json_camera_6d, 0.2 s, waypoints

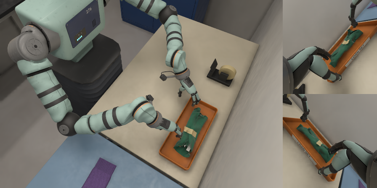R 115 153 839, 12 48 87, 93 26 -27, 62, tips 13 2 105, 17 77 106, 4 76 106. L 205 24 919, 2 63 77, -73 -52 45, 62, tips 13 -2 105, 18 -77 105, 4 -77 106. Base. Camera 883, -1 -52 -85
{"right": {"position": [0.115, 0.153, 0.839], "rotation": [0.352, -0.840, 0.414, 0.928, 0.256, -0.270], "gripper": 0.062, "thumb": [0.013, 0.002, 0.105], "index": [0.017, 0.077, 0.106], "middle": [0.004, 0.076, 0.106]}, "left": {"position": [0.205, 0.024, 0.919], "rotation": [-0.688, 0.570, -0.449, -0.725, -0.524, 0.446], "gripper": 0.062, "thumb": [0.013, -0.002, 0.105], "index": [0.018, -0.077, 0.105], "middle": [0.004, -0.077, 0.106]}, "base": [0.000, 0.000, 0.000]}

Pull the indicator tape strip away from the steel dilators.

{"right": {"position": [0.134, 0.146, 0.846], "rotation": [0.331, -0.837, 0.435, 0.926, 0.201, -0.319], "gripper": 0.047, "thumb": [0.013, 0.012, 0.105], "index": [0.017, 0.068, 0.106], "middle": [0.004, 0.065, 0.106]}, "left": {"position": [0.206, 0.024, 0.919], "rotation": [-0.688, 0.570, -0.449, -0.726, -0.524, 0.446], "gripper": 0.062, "thumb": [0.013, -0.002, 0.105], "index": [0.018, -0.078, 0.106], "middle": [0.004, -0.077, 0.105]}, "base": [0.000, 0.000, 0.000]}
